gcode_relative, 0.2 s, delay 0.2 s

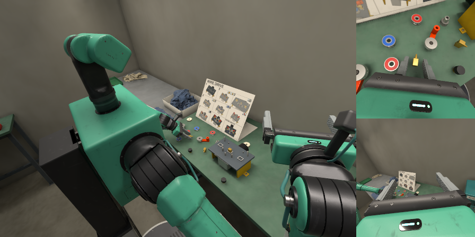R 352 -412 577, 78 63 -7, 62 -78 -8, 110. L 480 299 25, 56 -37 -74, -56 -83 0, 38. Base. Camera -4 -575 851, 37 74 -56, 82 -54 -18

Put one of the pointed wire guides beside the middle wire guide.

T2 G91 G1 X0.0 Y0.0 Z0.0 A0.0 B0.0 C0.0 S6.8
